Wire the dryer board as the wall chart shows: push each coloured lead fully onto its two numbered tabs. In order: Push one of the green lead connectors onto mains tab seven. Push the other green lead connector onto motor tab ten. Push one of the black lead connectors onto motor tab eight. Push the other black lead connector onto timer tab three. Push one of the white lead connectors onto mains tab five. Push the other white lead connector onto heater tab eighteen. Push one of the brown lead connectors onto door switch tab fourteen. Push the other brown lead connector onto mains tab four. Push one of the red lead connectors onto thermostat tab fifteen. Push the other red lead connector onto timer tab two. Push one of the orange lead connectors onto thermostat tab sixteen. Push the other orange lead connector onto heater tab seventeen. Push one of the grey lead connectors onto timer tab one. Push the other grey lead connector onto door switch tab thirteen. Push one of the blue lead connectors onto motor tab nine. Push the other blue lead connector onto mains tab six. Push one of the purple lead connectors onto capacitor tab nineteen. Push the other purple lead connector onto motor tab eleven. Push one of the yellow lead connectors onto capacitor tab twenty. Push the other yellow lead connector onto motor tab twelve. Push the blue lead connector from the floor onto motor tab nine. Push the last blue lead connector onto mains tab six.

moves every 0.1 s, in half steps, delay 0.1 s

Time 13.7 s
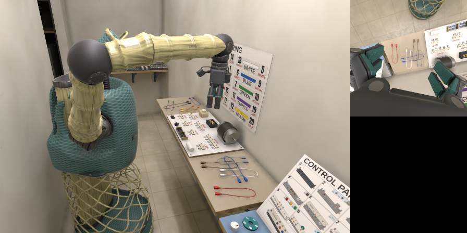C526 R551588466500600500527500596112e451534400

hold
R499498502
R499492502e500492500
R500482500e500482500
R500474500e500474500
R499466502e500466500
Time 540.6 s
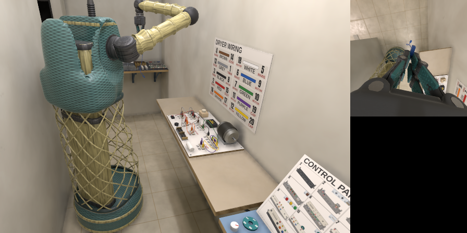C526 R441555735500600500598500479007e533512667

B507499415
B507499414
B507500415
B507500415
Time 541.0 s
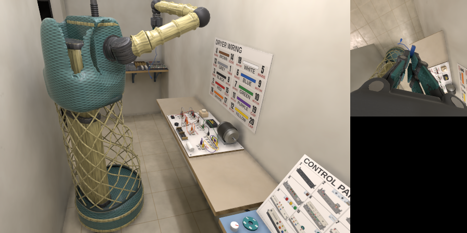C526 R475555717500600500589500455007e547512628

B507500416
B507500418
B507500420
B507500422
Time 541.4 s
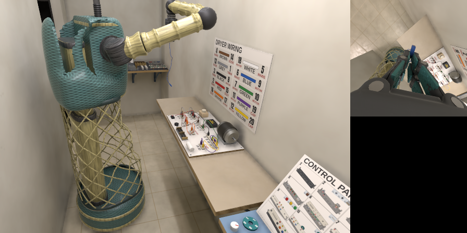C526 R503555692500600500575500434007e550512587

B507500424
B506500428
B506500432
B505500437
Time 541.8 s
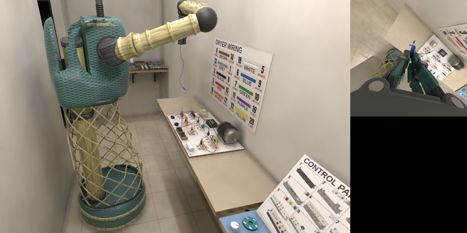C526 R522555664500600500559500419007e545512551

R498500504 B505500441
B505500447
B504500452
B504500458
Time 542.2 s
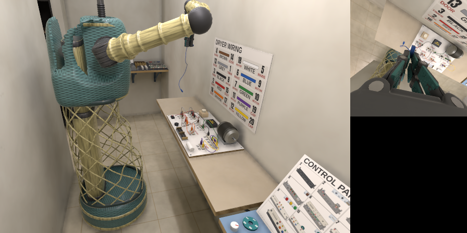C526 R533555641500600500544500410007e535512524

R497498503 B503500464
B503500469
B502500476
R501500503 B501500483
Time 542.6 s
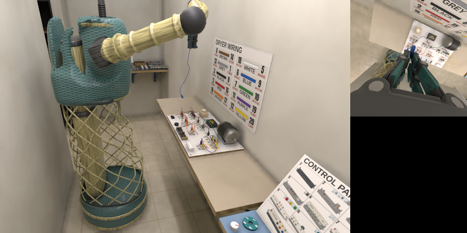C526 R536555626500600500535500406007e526512508

B501500490
R498500504 B501500495
hold
hold
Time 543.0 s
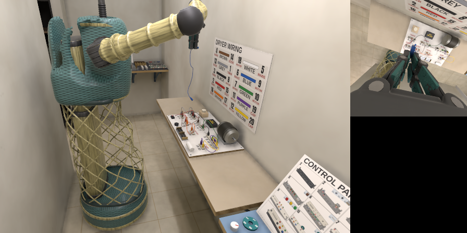C526 R537555622500600500532500405007e522512503

hold
hold
hold
hold
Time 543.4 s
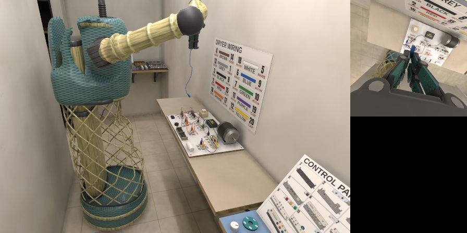C526 R537555622500600500532500405007e523512503

hold
hold
hold
hold
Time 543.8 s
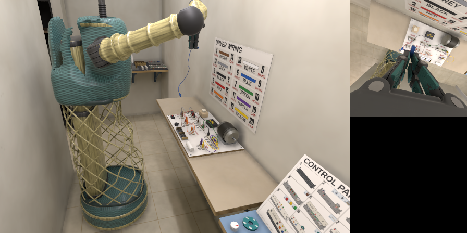C526 R537555622500600500532500405007e523512503

hold
R500500500
hold
hold
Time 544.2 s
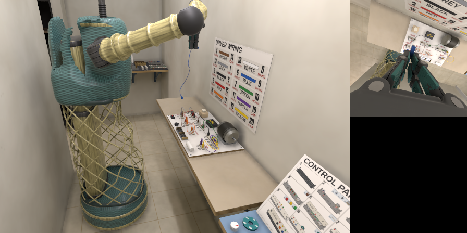C526 R537555622500600500532500405007e523512503

hold
hold
hold
hold
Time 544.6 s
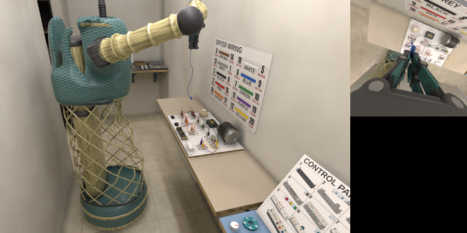C526 R538555622500600500532500405007e523512503

hold
hold
hold
hold
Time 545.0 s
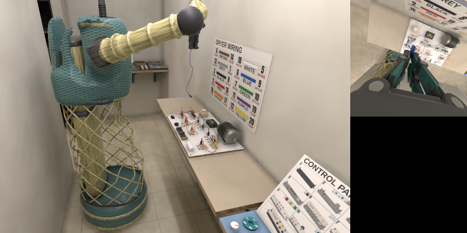C526 R538555622500600500532500405007e523512503

hold
hold
hold
hold
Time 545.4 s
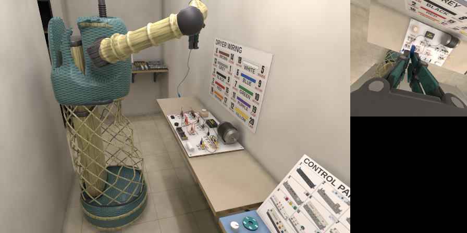C526 R537555622500600500532500405007e523512503

hold
hold
hold
hold
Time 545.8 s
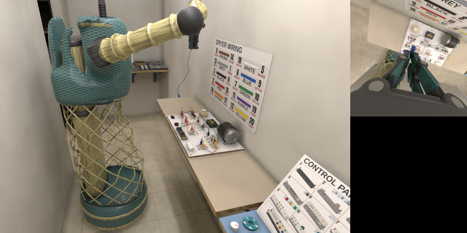C526 R537555622500600500532500405007e523512503

hold
hold
hold
hold
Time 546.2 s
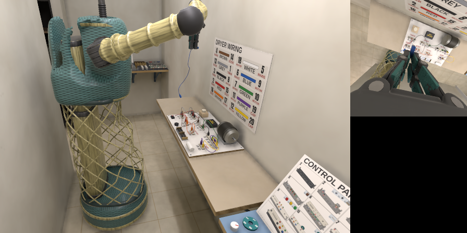C526 R537555622500600500532500405007e523512503

hold
hold
hold
hold
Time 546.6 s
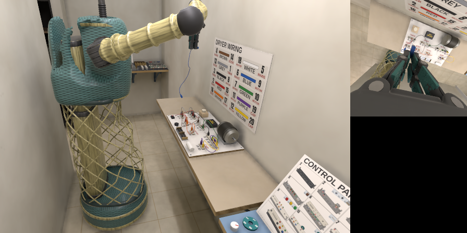C526 R537555622500600500532500405007e523512503

hold
hold
hold
hold
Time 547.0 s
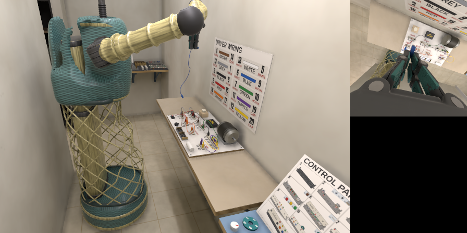C526 R537555622500600500532500405007e523512503

hold
hold
hold
hold
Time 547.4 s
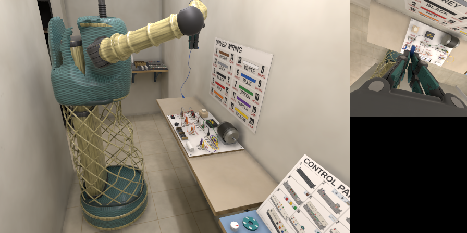C526 R537555622500600500532500405007e523512503

hold
hold
hold
hold
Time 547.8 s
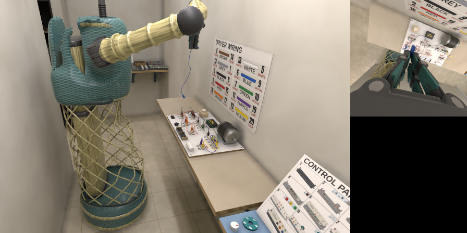C526 R537555622500600500532500405007e523512503

hold
hold
hold
hold
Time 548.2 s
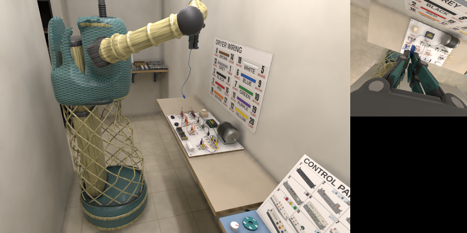C526 R537555622500600500532500405007e523512503

hold
hold
hold
hold
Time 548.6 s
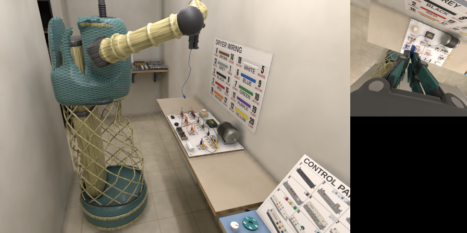C526 R537555622500600500532500405007e523512503

hold
hold
hold
hold
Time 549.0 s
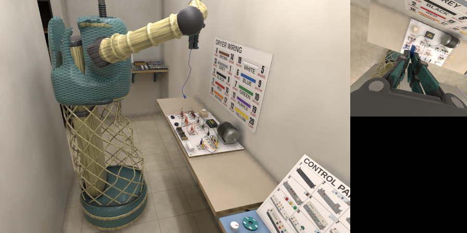C526 R537555622500600500532500405007e523512503

hold
R500500496500498500500
R503500488500496500500
R506500476500492500500
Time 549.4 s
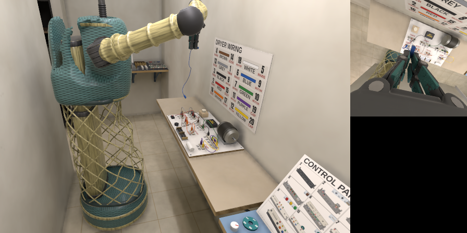C526 R538555621500600500533500406007e522512503

R511502465500488500500
R513504454500484500500
R516504444500478500500
R520504433500474500500e481532442
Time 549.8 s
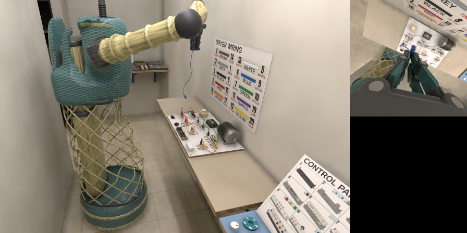C526 R540556613500600500542500409007e520514496

R525504421500470500500
R529506408500466500500
R530508395498462499500
R533508383497458501500e455542418
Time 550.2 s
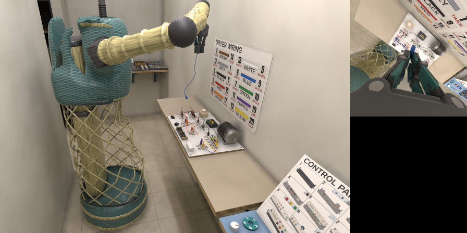C526 R546557594500600501563501422007e515521482

R537508374497454501500e443532415
R542510368500450500500e430514415
R542508361500448500500e428520419
R540510361498448499500e437534429
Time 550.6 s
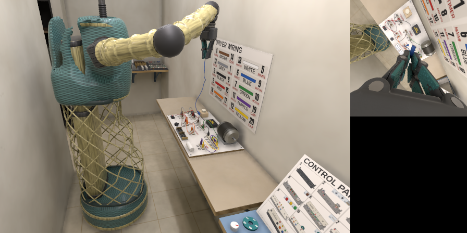C526 R554559566500600501586501449007e502527463

R543512360498450499500e440538437
R545514360498452499500e443536445
R544514362498454499500e446530453
R543516364498460499500e450528459
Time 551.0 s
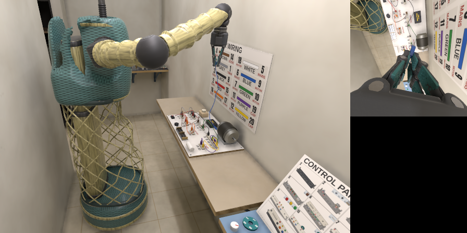C526 R563562535500600501599500484007e488535449

R541520363498464499500e454524465
R544524362498468499500e457524468
R545524365498472499500e468520478
R545526369496478498500e473518482
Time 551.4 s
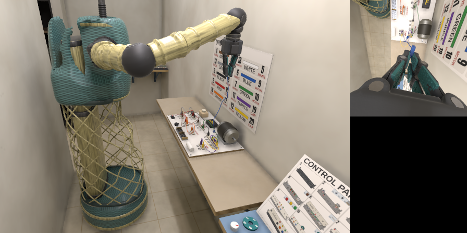C526 R572567504499600501599501511007e477541441

R544528377496482498500e478514486
R539526388498486499500e485516489
R535526398499490497500
R532526409497494497500
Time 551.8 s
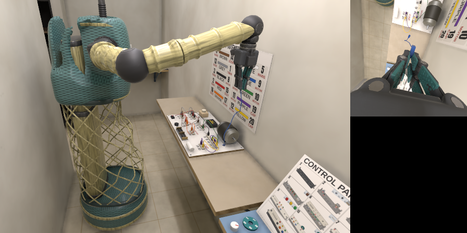C526 R581573478499600501597501523007e472544438

R529524421
R527518438498500499500
R523516447
R517514460
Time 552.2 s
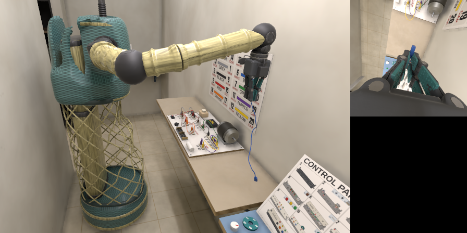C526 R587578460499600501597500526007e472545437

R513510469
R510504482
R507502490
hold
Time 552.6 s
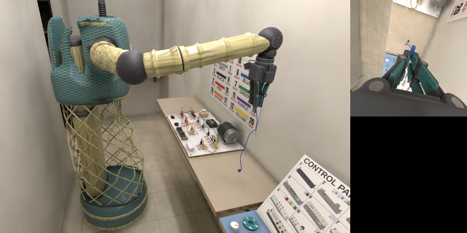C526 R589580453500600500597500525007e472546437

hold
hold
hold
hold
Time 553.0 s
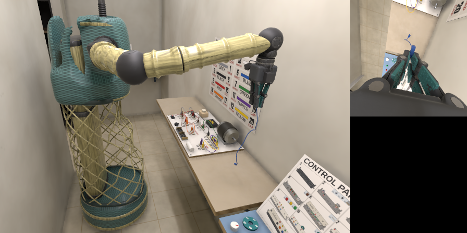C526 R590581453500600500597500525007e473546438

R498498506
R498496506
hold
hold
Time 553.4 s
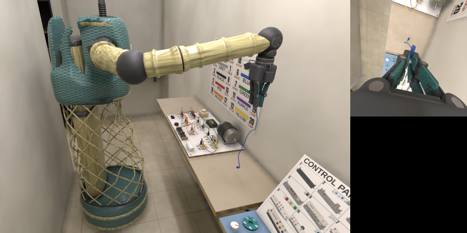C526 R589580454500600500597500525007e473546437

hold
R500500500
hold
hold
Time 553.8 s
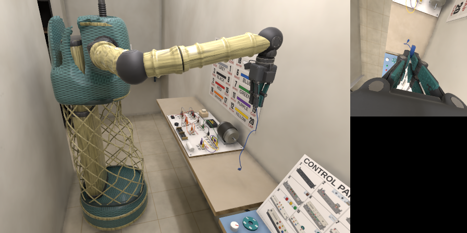C526 R590580453500600500597500525007e473546437

hold
hold
hold
hold
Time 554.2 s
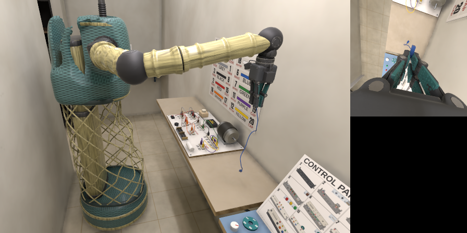C526 R590580453500600500597500525007e473546438

hold
hold
hold
hold
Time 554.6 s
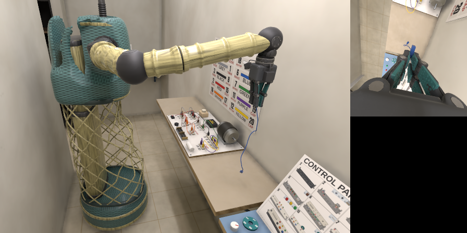C526 R590580454500600500597500525007e473546438

hold
hold
hold
hold
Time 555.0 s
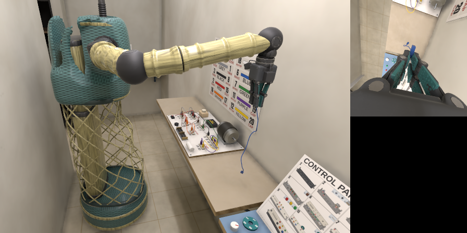C526 R590580453500600500597500525007e473546438

hold
hold
R498500504
R497506507
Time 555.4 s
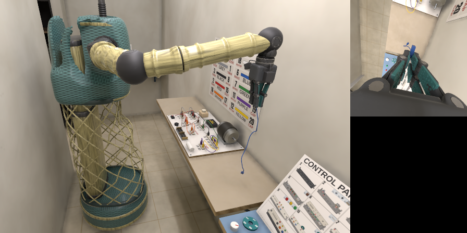C526 R590580454500600500597500525007e473546438

R497516512
R495532522
R491548531
R487564545498500499500
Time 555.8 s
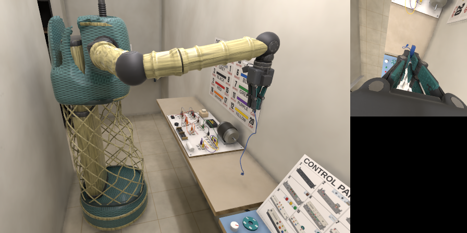C526 R589586457500600500597500525007e472547437

R483576560e490526493
R479578574494500498500e495526496
R477574584491500496500e499522497
R476568592490500498500
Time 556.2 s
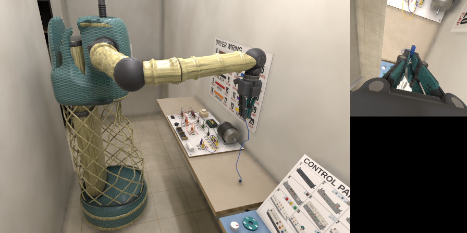C526 R585602470501600496597500525007e470551436

R475570594490498498500
R476572592486492496500
R477568590483482493500
R480562587478464491500
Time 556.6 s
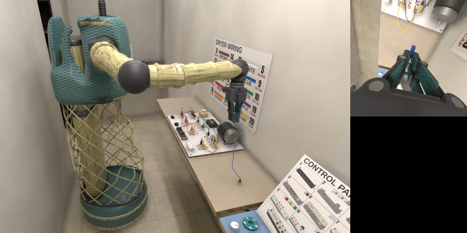C526 R580618490504599486596500529007e473554437

R482558584473446486500
R486554579471436481500
R487550577473432477500e508520506
R487548575476430475500e498522499
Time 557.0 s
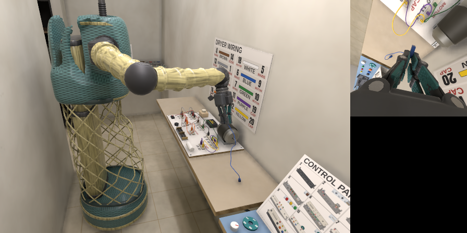C526 R577631508524593472576500565007e478556440

R488546573480432472500e493522497
R490546574483432469500e486524492
R487548575486432466500
R487548575492430464500
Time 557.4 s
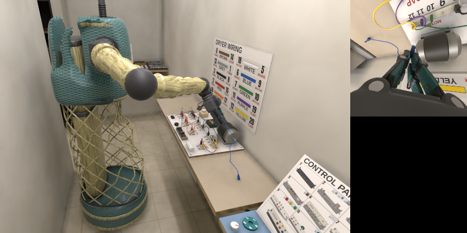C526 R575641524556580480534500594007e478561440

R486550572498430464500
R489558567502436466500
R490566559504444469500e476542490
R492568538504462480500e485544496
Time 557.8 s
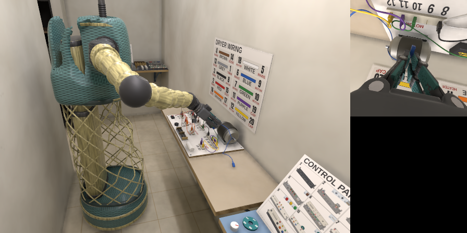C526 R572653540577563511486500599007e473568438

R494564515
R499544502502496496500
R501528498
R501514498
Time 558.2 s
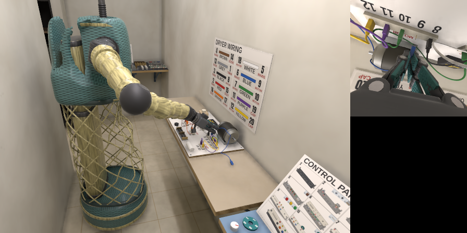C526 R571665543579557521474500597007e473575438

hold
hold
R504500502
hold
